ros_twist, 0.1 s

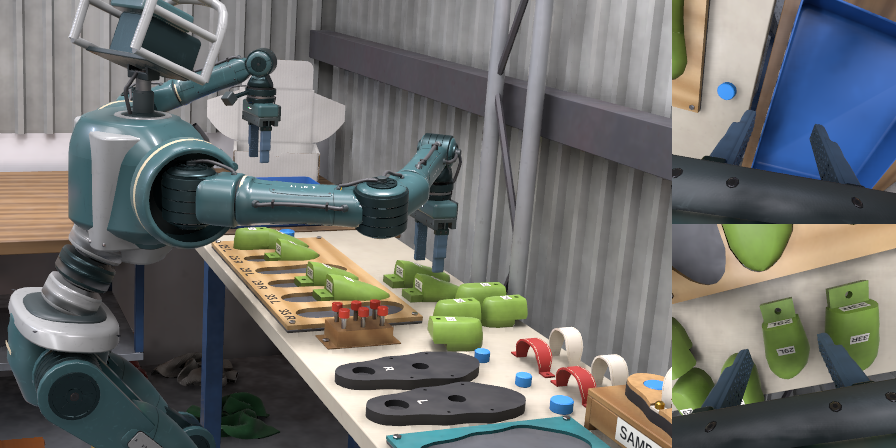R 531 -184 75, 0 0 -100, 7 100 0, 71. L 400 390 170, 1 0 -100, 0 100 0, 60. Base. Camera -469 -1900 633, 41 88 -24, 91 -41 5

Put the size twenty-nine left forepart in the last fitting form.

right_twist: {linear: {x: 0.000, y: -0.015, z: -0.119}, angular: {x: 0.01, y: 0.03, z: -0.07}}
right_gripper: {position: 0.071}
left_twist: {linear: {x: 0.000, y: 0.000, z: 0.000}, angular: {x: 0.00, y: 0.00, z: 0.00}}
left_gripper: {position: 0.060}
cmd_vel: {linear: {x: 0.000, y: 0.000}, angular: {z: 0.00}}
